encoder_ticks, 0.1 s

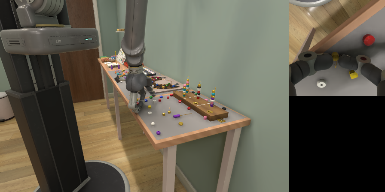R joints -25 51 9 137 10 -11 -75, 311 205 810, -2 10 -99, -18 98 10, 7, tips 0 -18 158, 30 122 159, 0 12 160, -30 124 157. Torso joints 877. Base. Camera 693 -368 1138, -49 79 -36, 86 51 -3
1764,2625,2150,3609,2167,1918,1200,7,0,-18,158,30,122,159,0,12,160,-30,124,157,877,0,0,2048

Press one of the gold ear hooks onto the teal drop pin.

1764,2625,2150,3609,2167,1918,1200,0,0,-13,158,30,125,157,0,7,160,-30,124,157,877,0,0,2048
